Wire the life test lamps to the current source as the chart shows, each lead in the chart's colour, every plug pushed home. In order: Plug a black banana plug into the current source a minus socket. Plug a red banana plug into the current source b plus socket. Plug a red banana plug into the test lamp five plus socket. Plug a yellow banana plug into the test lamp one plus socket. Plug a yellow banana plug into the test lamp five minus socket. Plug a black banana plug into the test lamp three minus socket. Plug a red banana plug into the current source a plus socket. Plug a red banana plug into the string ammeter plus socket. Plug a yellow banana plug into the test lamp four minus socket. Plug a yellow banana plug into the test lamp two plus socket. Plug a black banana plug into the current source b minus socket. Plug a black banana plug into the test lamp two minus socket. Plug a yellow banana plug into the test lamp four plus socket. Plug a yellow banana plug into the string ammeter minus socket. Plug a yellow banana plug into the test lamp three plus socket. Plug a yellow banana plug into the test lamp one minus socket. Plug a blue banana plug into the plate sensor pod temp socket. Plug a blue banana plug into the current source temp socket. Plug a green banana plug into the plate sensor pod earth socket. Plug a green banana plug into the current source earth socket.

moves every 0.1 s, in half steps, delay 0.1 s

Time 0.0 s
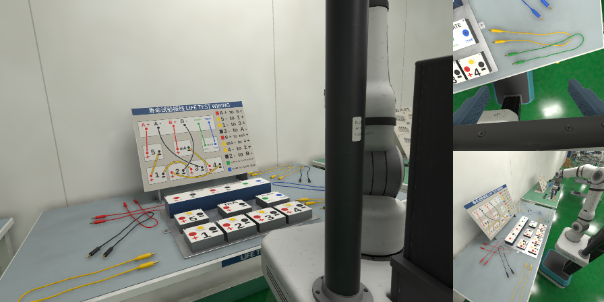C511 R606518492500600501598499520110e579440404

hold
B500500502
B501500507
B502500514
B504500525
R498500500 B505500535
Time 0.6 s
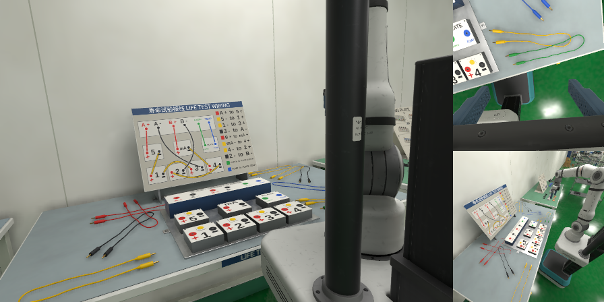C511 R605518493500600501598499521110e579440405

B506500545
B507501555
B508501564
R498500500 B509502573
